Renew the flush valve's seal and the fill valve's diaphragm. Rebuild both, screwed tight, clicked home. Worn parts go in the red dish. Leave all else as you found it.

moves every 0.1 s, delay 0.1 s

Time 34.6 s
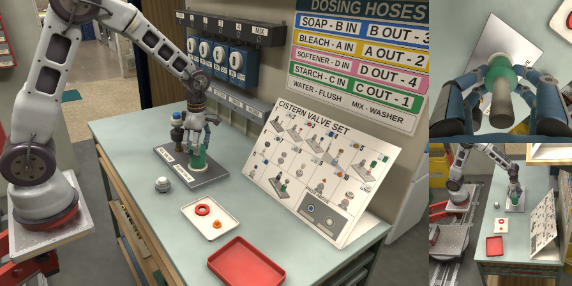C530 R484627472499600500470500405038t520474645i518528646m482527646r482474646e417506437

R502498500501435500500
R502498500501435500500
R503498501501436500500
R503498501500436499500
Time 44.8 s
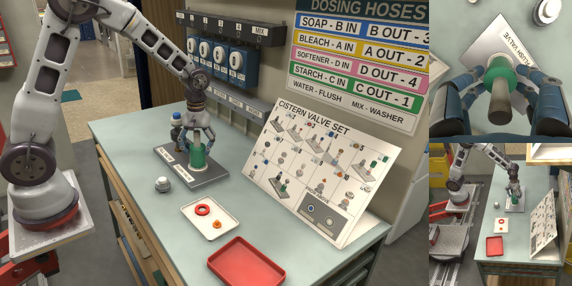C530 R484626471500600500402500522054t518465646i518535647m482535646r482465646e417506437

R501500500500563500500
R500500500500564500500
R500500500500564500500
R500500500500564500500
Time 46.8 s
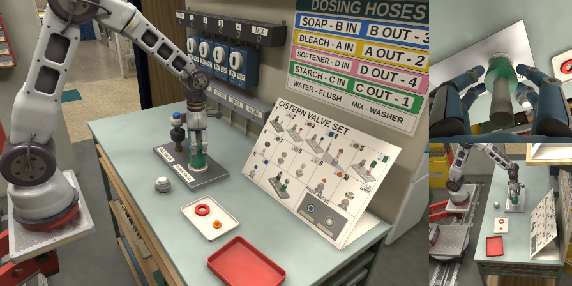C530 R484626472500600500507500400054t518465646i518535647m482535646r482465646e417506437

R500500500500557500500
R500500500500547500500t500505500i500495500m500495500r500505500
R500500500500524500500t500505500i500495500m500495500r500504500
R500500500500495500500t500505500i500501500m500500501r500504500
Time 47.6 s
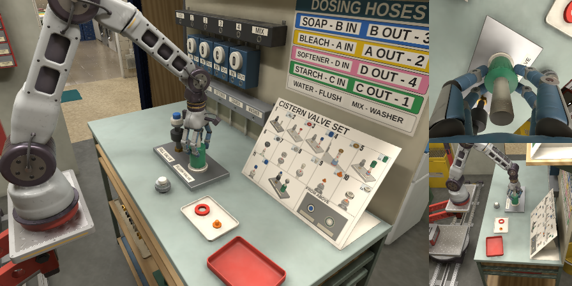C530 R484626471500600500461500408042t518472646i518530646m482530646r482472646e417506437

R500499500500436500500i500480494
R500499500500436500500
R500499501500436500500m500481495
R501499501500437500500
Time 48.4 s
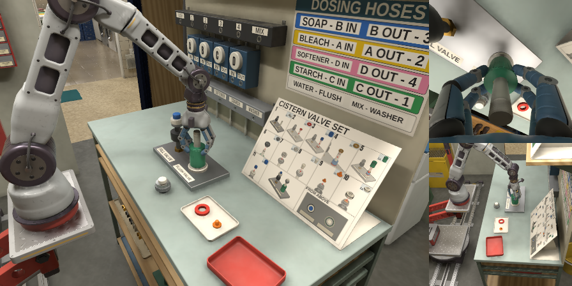C530 R484626471500600500598500479039t519473646i518528646m482528646r482472646e417506437

R501499501500437500500
R501499501500437500500
R500499501500436500500
R500499501500436500500
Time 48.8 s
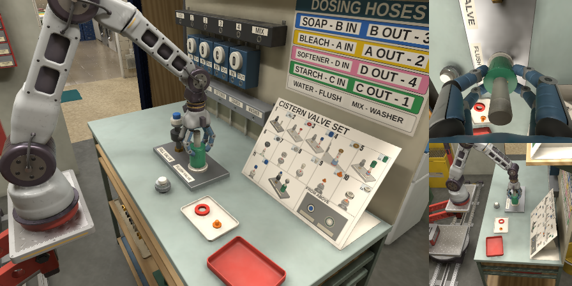C530 R484626471500600500578500562039t519472646i518528646m482528646r482472646e417506437

R500499501500436500500
R501499501500437501500
R501499501500437501500
R500499501500437500500
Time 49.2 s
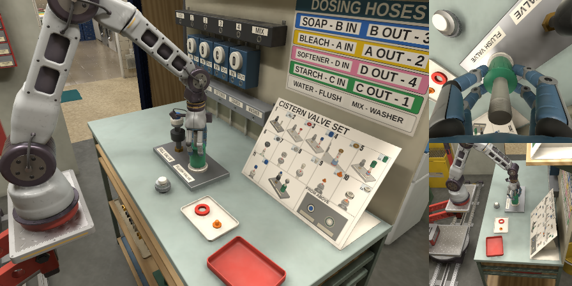C530 R484626471500600500502500600039t519472646i518528646m482528646r482472646e417506437

R500499501500436500500
R500499501500436500500
R500500501500436500500t500507499i500491498m500491498r500510498
R500499501500436500500t500499500i500499500m500499500r500500501
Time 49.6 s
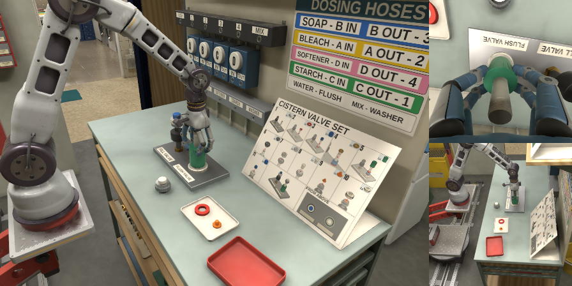C530 R484625471500600500424500565039t519472646i518528646m482528646r482472646e417506437

R500499501500442500500i500501500m500501500r500499500
R501500500500453500500
R500500500500469500500t500499500i500500499m500501500r500499500
R500500500500485500500i500500499m500501500r500499500
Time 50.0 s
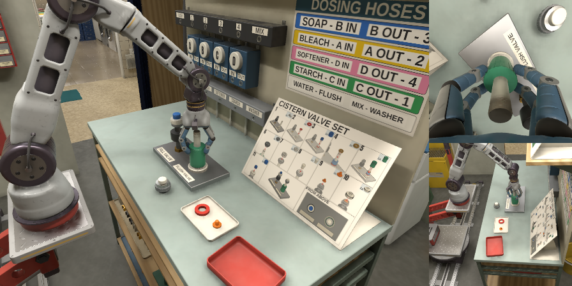C530 R484625472500600500400500491044t519470646i518531647m482529646r482471647e417506437

Rt500495500i500504500m500505500r500495500
Rt499494500m500506500
Rt499495500i500504501r500496500
R500500500500502500500t499498500i500502500
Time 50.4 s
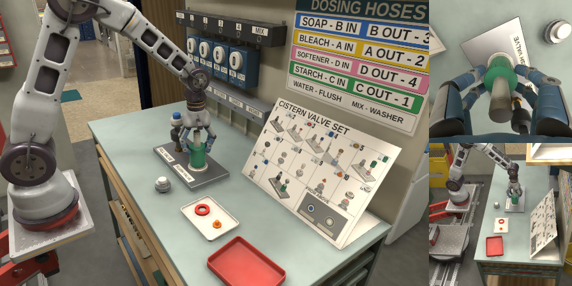C530 R484625472500600500402501478051t519467646i518533646m482533646r482467647e416506437

R500500500500514500500m500501500
R500500500500528500500r500499500
R500500500500545500500
R500500500500556500500
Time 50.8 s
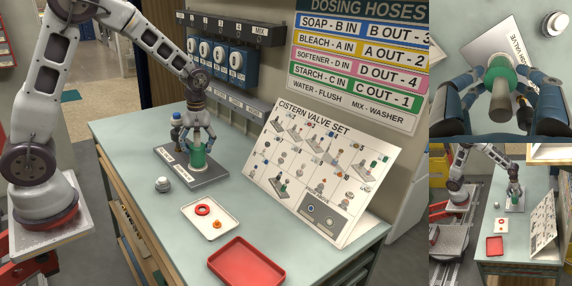C530 R484625472500600500400500497054t518465646i518535646m482535646r482466647e417506437

R500500500500563500500
R500500499500564500500
R500500499500564500500
R500500500500564500500
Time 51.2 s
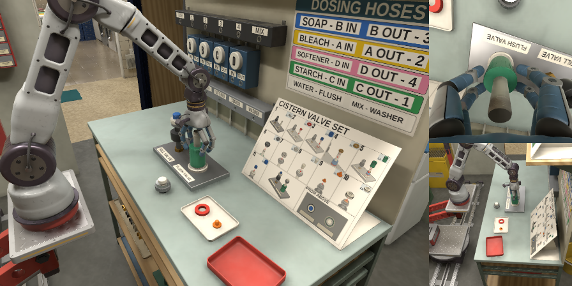C530 R484625471500600500430500571054t518465646i518535646m482535646r482465647e417506437

R500500500500564500500
R500501500500564500500t500501500i500499500m500499500r500502500
R500500500500564500500t500504500i500495500m500495500r500505500
R500500500500562500500
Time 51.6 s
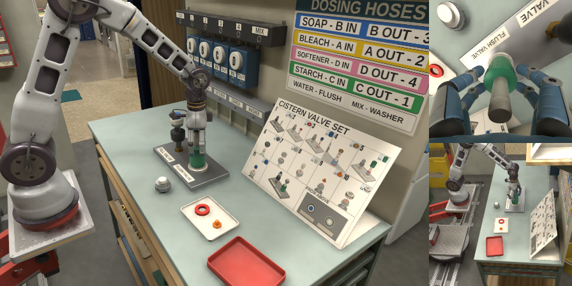C530 R484625471500600500511500599054t518465646i518535646m482535646r482465647e417506437

R500500500500553499500t500504500i500495500m500495500r500505500
R500500500500538499500t500504500i500495500m500495500r500505500
R500500500500510500500t500504500i500495500m500495500r500501500
R500500500500481500500t500499500i500499500m500500501
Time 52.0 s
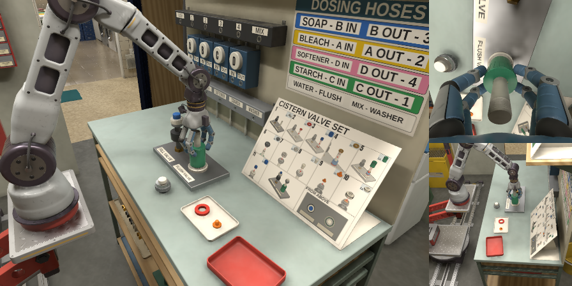C530 R484625471500600500574500567045t518469646i518530646m482530646r482470647e417506437

R500500500500457500500t500504499i500493498m500493498r500508498
R500500500500443500500t500510497i500486496m500486496r500517495
R500500500500437501500t500515496i500480494m500479493r500522493
R500499500500436501500
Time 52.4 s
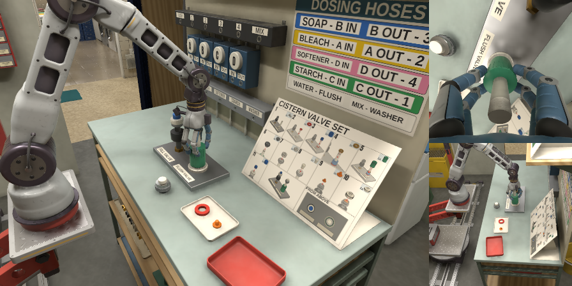C530 R484625471500600500536500593042t518470646i518529646m482528646r482471646e417506437

R500498500500436500500r500520494
R500498500500436500500t500512497i500481495m500481495
R500497500500436500500
R500497500500436500500
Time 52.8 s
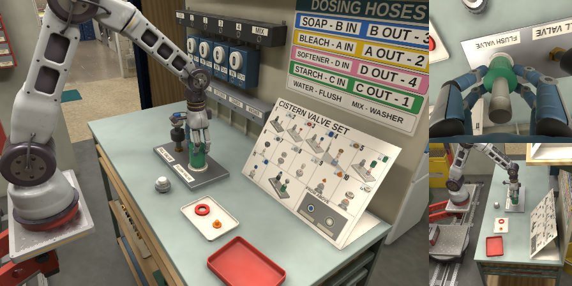C530 R484625471500600500450500587040t518471646i518528646m482528646r482472646e417506437

R500497500500436500500
R500497500500438500500
R500497500500447500500
R500499500500459500500
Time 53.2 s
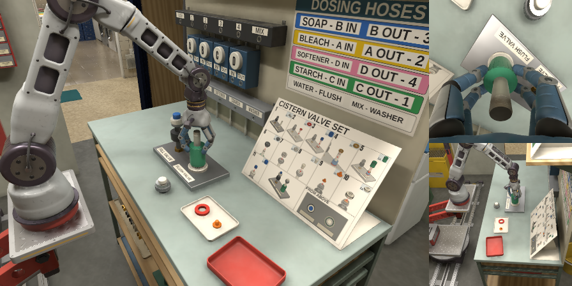C530 R484624471500600500401500517040t519472646i518528646m482528646r482472646e416505437

R500499500500477500500
R500500500500491500500
hold
hold
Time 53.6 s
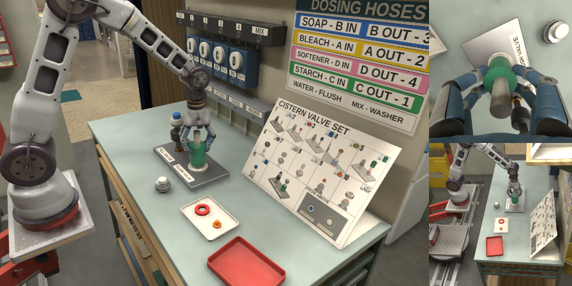C530 R484624471500600500402500479040t519472646i518528646m482528646r482472646e416505437

hold
R500494500
R500486500500501500500
R500472500500505500500
R500463500500510500500
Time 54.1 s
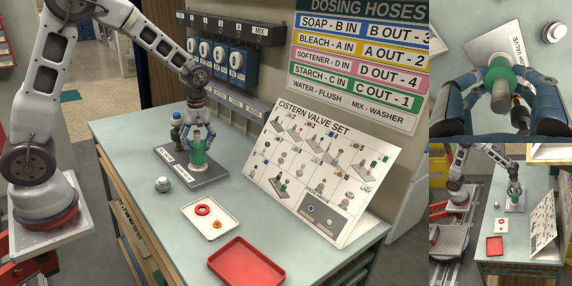C530 R484622471500600500402500479040t519472646i518528646m482528646r482472646e415505436

R501455500500513500500
R501454500500515500500
R500453500500515500500
R499455500500515500500
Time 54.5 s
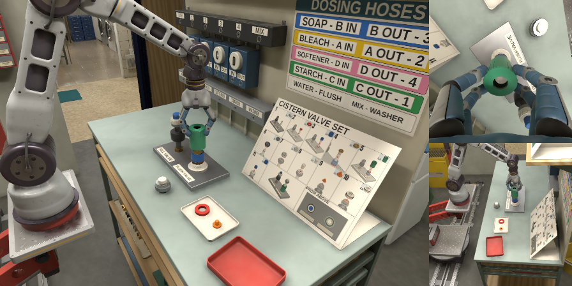C530 R484605471500600500400500495040t519472646i518528646m482528646r482472646e408501433

R496461500500513501500
R491470499500512501500
R476486498499512500500
R461501498499514500500i501480494m501481494r501520495
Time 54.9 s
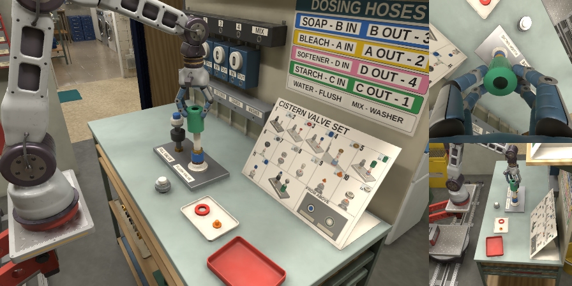C530 R482589471500600500401500514040t519472646i518528646m482528646r482472646e402499430

R449517497500517500500
R446528496500520500500
R446538496500521500500
R451544496500521501500
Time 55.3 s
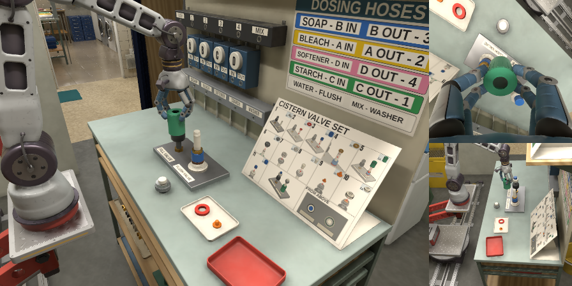C530 R464594470501600500407501537040t519471646i518528646m482527646r482472646e389496425

R457550496500521501500
R464554497500521500500
R473556498500520500500
R481553498501518500500
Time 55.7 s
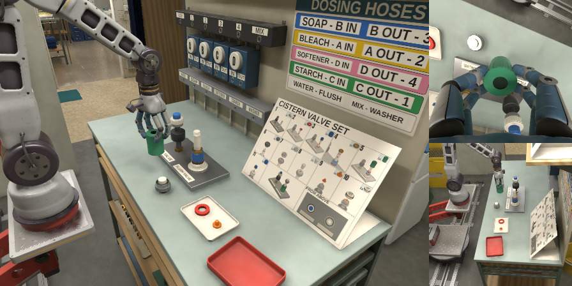C530 R447614469500600499422501562040t519471646i518528646m482527646r482472646e385495424

R490544499501514500500
R496532499501509500500i501480494m501481494r501520494
R500520500i501480494m501481494r501520494
R500511500t499509498i501485496m501486496r501515496
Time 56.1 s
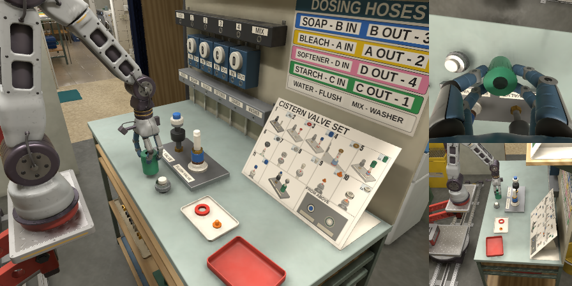C530 R442632468500600500436500577040t519471646i518528646m482527646r482472646e393497431

Rt500503499i500495499m500495499r500505499
Rt500499500i500501500m500501500r500499500
hold
R500500500i500501500
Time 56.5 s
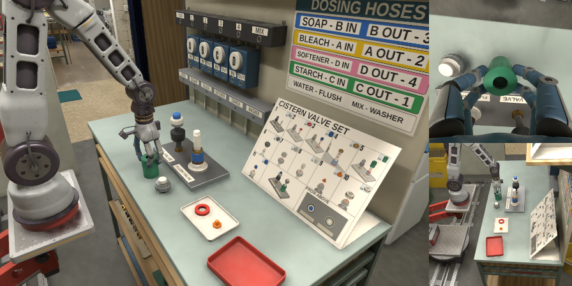C530 R442635468500600500437500577043t519470646i518529646m482529646r482471647e396498432

Rt500499500m500501500r500499500
Rt500497500i500503500m500503500r500497500
Rt500496500i500503500m500503500
Ri500503500
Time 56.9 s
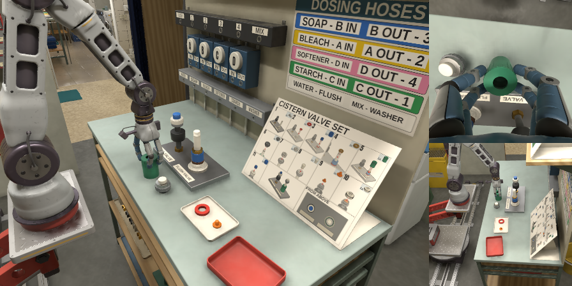C530 R442635468500600500436500577047t519468646i518531646m482531646r482469647e396498432

Rt500499500m500502500r500498500
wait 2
R500494500i500501500m500501500
R500487500500501500500t500501500i500499500m500499500r500502500
R502477500500506500500t500500501r500501500
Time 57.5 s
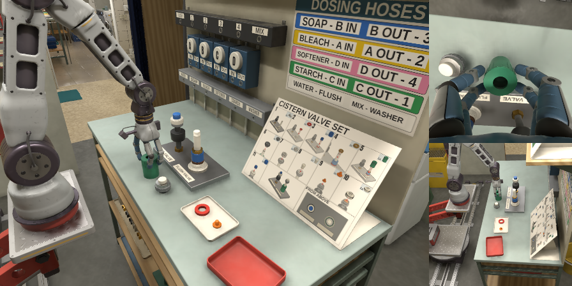C530 R442635468500600500436500577051t519466646i518533646m482533646r482467647e395498432

R507470501499512500500t500508499i500488498m500488498r500512498
R520463502500519500500t500501500i500499500m500499500r500501500
R534462503500524500500t500502500i500498500m500498500r500503500
R545464503500528500500i500504501m500504501r500496501
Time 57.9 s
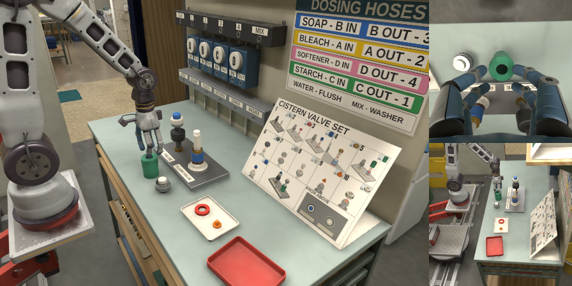C530 R445623468500600500449500586040t519471646i518527645m482527645r482473646e389496427

R551467504499529500500
R555470504500530500500
R556473505500529500500
R551479504500526500500
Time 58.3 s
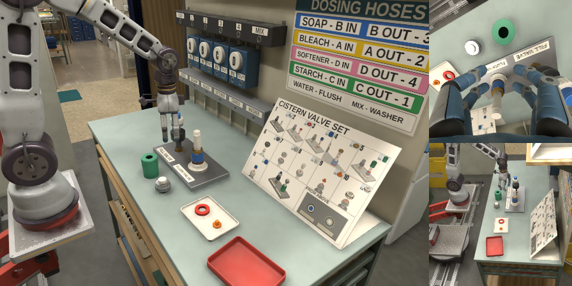C530 R464609470500600500486500599045t519469646i518530646m482530646r482470647e395497428

R544486504500521500500
R530494502500515499500
R519501502500509499500
R508502501500504499500
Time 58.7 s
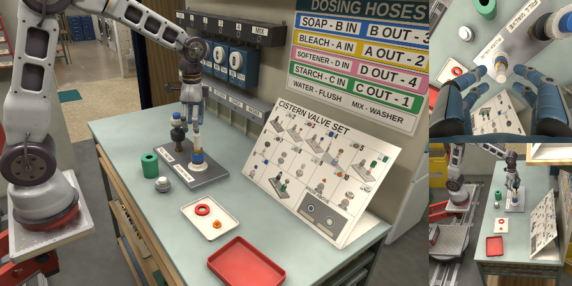C530 R482603471499600500517500599045t519469646i518531646m482531646r482470647e406501432

hold
R499500499500500500500
hold
R500500500
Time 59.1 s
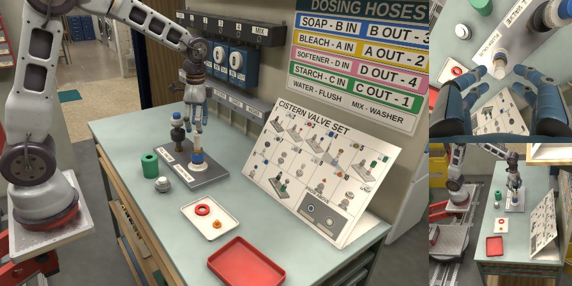C530 R484603471500600500521500598045t519469646i518531646m482531646r482470647e407501432

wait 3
R500505500
R499510500
R499520499
R499529499
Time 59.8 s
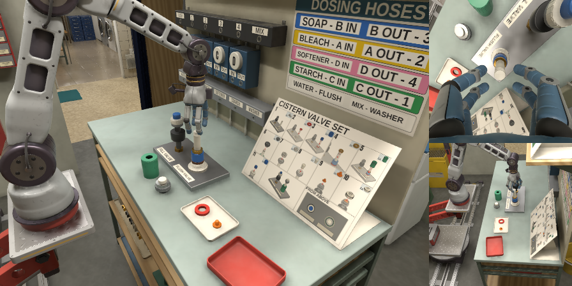C530 R484605472500600500520500598045t519469646i518531646m482531646r482470647e408502433

R500537499
R499539499
R500538500
R500534500t500501500i500499500m500499500r500502500
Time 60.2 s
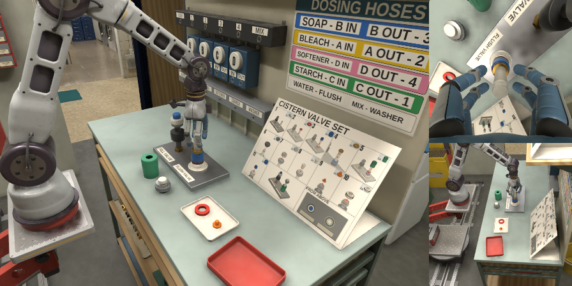C530 R484619471500600500521500598045t519469646i518531646m482531646r482470647e414504435

R500525500t500505500i500495500m500495500r500505500
R499516500
R500507500t500505500r500505500
Rt500505500i500496500m500496500r500505500
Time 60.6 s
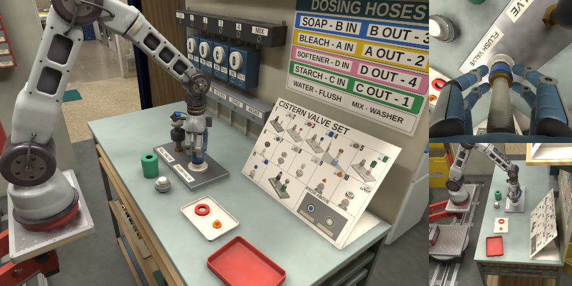C530 R484629471500600500521500598038t519473646i518527646m482527646r482473647e419507438

Rt500505500i500496500m500496500r500505500
Rt500505500i500496500m500496500r500505500
Rt500505500i500496500m500496500r500505500
Rt500499500i500499500m500501500r500501500
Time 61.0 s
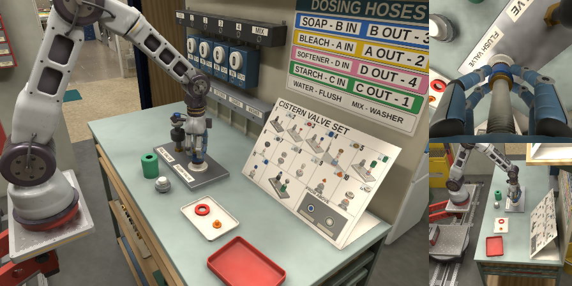C530 R484630471500600500521500598028t519479647i518523646m482523646r482478647e419507438

Rt500506498i500491497m500491497r500509497
Rt500512495i500482493m500481493r500518493
Rt500518493i500475490m500474490r500525489
Rm500476491
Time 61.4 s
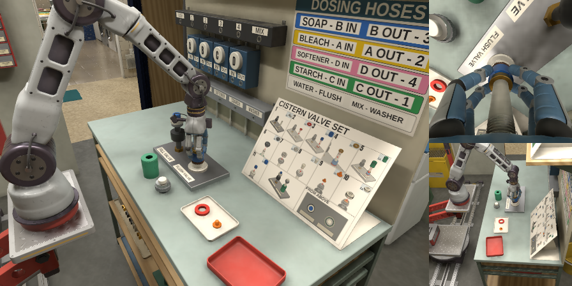C530 R484630471500600500521500598025t519480646i518521646m482522646r482480646e419507438

Ri500478492
Rt499513495i500479492
Rt498507497i500486495m500484495r500517494
R500497500
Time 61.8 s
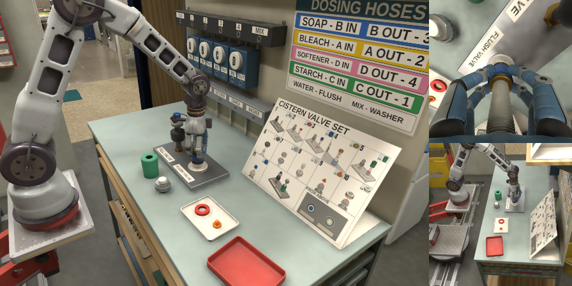C530 R484630471500600500521500598019t520484645i518519645m482521646r482480646e419507438

R500491500
R500480500
R500469500
R501459500t499508497i500485495m500483494r500518493
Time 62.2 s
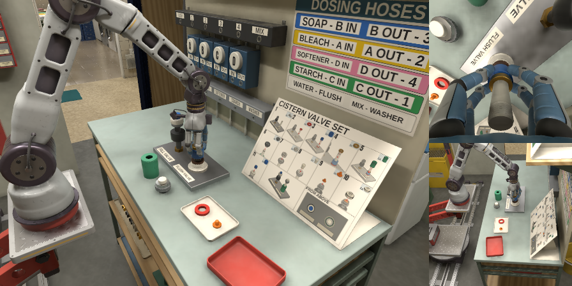C530 R484625471500600500521500598020t520484645i518519645m482522646r482480646e417506437

R501456500t499510496i500482494m500480493r500521492
R500455500t499512495i500480492m500478491r500523490
R500456500t499513495i500479492m500477491r500524490
R504462497500503500500
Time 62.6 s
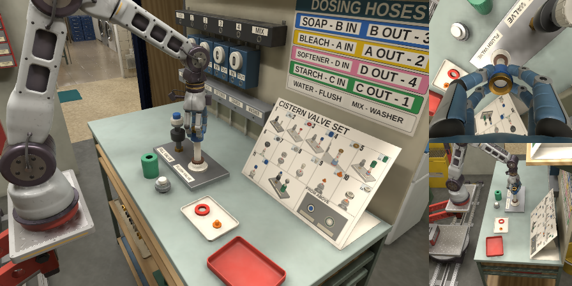C530 R484607471500600500520500598019t520484645i518519645m482521646r482480646e409502433

R509472492500508500500
R519487484500515500500
R529501475500521500500
R538517468500526500500
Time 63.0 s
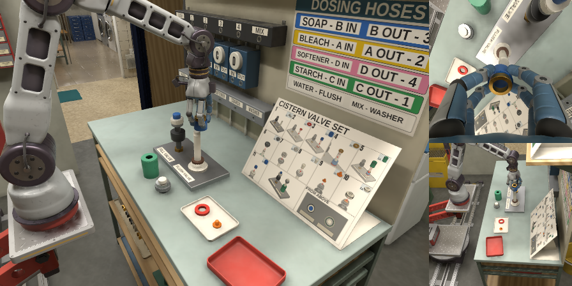C530 R489598467500600500534499594019t520484645i518519645m482521646r482480646e407501431

R541527464500529500500
R540536465499530500500
R537541468499531500500
R532547472500531500500
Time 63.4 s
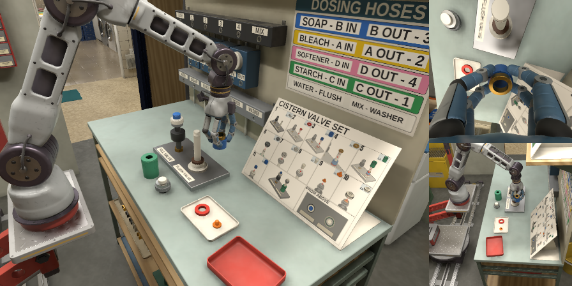C530 R505609453499600500568500573019t520484645i518519645m482521646r482480646e421506429

R528551475500531499500
R522554480500530499500
R516555487499528499500
R509548492500523499500
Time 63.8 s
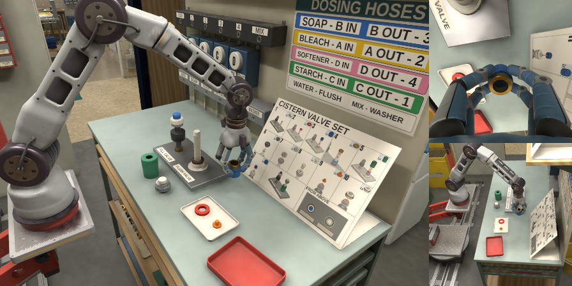C530 R516630444499600500592500538019t520484645i518519645m482521646r482480646e436515428

R504537497500515499500
R500524499500508499500
R500515501
R500506500t499510496i500482493m500479492r500522491
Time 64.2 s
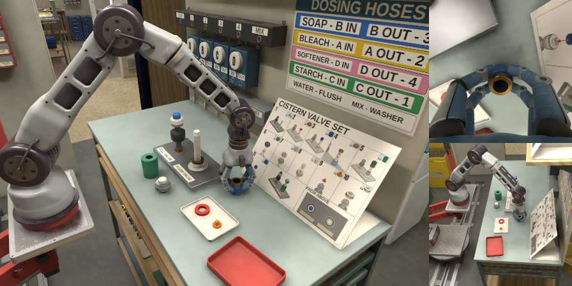C530 R517644442500600500598500519019t520484645i518519645m482521646r482480646e445522428

Rt499501499i500492497m500490497r500511496
Rt499492501i500504501m500502500r500498500
Rt499489501i500508501m500506500r500493500
Rt499489501i500509501m500507500r500493500
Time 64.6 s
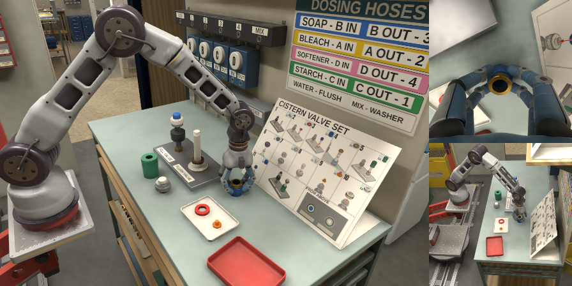C530 R517645442500600500598500520024t520480646i518520646m482522646r482477646e445523428

Rt498491501m500506501r500494500
Rt499498500i500503500m500503500r500498500
Rm500500501
Rt500502500m500499500
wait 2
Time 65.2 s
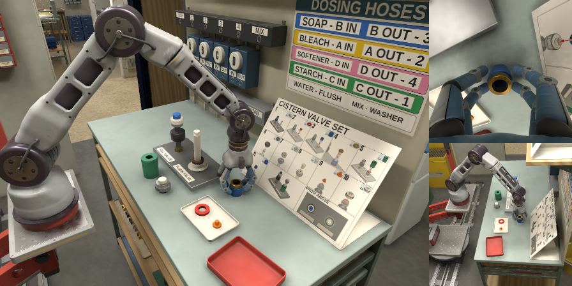C530 R517645442500600500598500520039t518472646i518528646m482528647r482472646e445523428

hold
R500495500t500496500i500504500m500504500r500496500
R500487500t500492500i500507500m500508500r500493500
R500474500498503500500i500507500r500493500
R499462501495506500500
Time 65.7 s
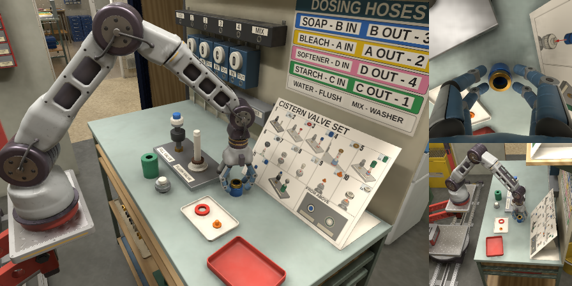C530 R517642442500600500598500519048t518467646i518532646m482532647r482468646e444522428

R494450506490510499500
R489444511485512499500
R481443518481512499500
R475447522480512500500
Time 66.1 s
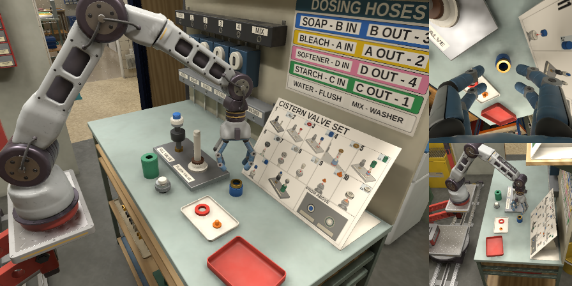C530 R514622445501599485600500505054t518465646i518535646m482535647r482465646e435515431

R468453528480513500500
R463459531480513501500
R458467535480513503500
R456475537480513504500
